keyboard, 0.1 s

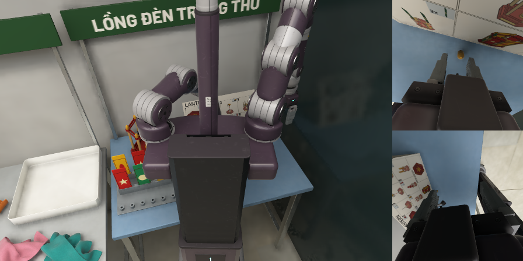R 334 762 886, 0 100 0, 34 0 -94, 94. L 55 1112 1011, -1 100 -1, 95 1 31, 44. Base. Camera 1140, -3 69 72, 100 5 0

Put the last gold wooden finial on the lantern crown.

L> d1 f1 w1
